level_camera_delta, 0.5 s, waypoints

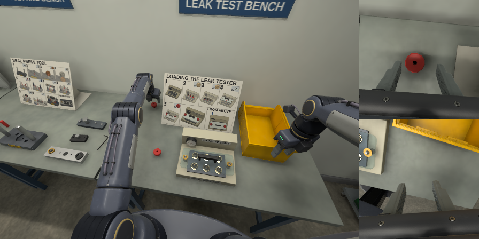R 377 494 287, 0 100 1, 99 0 17, 44. L -168 639 757, 6 93 35, 99 0 -17, 58. Base. Camera 702, 0 74 68, 100 0 0

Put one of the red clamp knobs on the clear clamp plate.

R500500500500500500500 L503500500 B500500500
